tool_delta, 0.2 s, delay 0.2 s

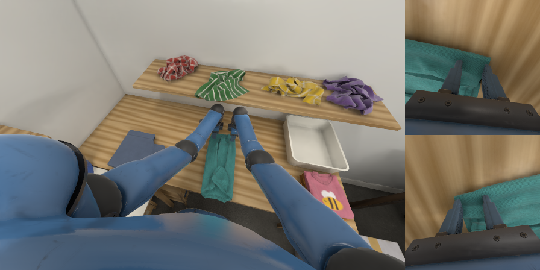R 203 766 521, 0 100 0, -18 0 -98, 38. L 83 765 544, 0 100 0, 18 0 98, 39. Base. Camera 1576, 0 82 57, 100 0 0

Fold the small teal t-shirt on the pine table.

R499499512500500500500 L500501512501500500500 B500500500
